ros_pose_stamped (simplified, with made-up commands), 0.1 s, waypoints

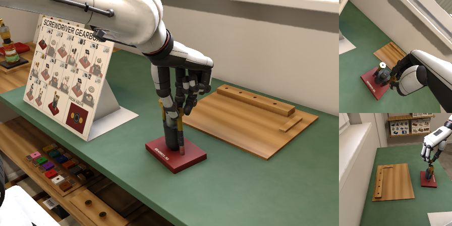R 507 -77 150, 0 1 -100, 98 17 0, 13, tips 21 49 176, 34 84 179, 8 82 178, -14 58 84, -30 58 76. Base. Camera -20 -633 566, 58 65 -49, 71 -70 -8
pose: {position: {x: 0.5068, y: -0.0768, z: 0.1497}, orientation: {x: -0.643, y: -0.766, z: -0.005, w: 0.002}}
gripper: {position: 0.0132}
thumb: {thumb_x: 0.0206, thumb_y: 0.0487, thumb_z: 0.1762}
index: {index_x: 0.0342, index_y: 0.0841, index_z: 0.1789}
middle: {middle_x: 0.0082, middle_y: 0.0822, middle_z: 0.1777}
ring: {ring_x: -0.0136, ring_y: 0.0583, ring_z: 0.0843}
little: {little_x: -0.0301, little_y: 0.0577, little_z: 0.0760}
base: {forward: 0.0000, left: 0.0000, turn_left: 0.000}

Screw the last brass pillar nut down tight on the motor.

pose: {position: {x: 0.5059, y: -0.0767, z: 0.1498}, orientation: {x: -0.732, y: -0.681, z: -0.001, w: 0.002}}
gripper: {position: 0.0003}
thumb: {thumb_x: 0.0243, thumb_y: 0.0753, thumb_z: 0.1665}
index: {index_x: 0.0308, index_y: 0.0678, index_z: 0.1730}
middle: {middle_x: 0.0077, middle_y: 0.0697, middle_z: 0.1721}
ring: {ring_x: -0.0147, ring_y: 0.0592, ring_z: 0.0809}
little: {little_x: -0.0298, little_y: 0.0581, little_z: 0.0745}
base: {forward: 0.0005, left: -0.0002, turn_left: 0.000}
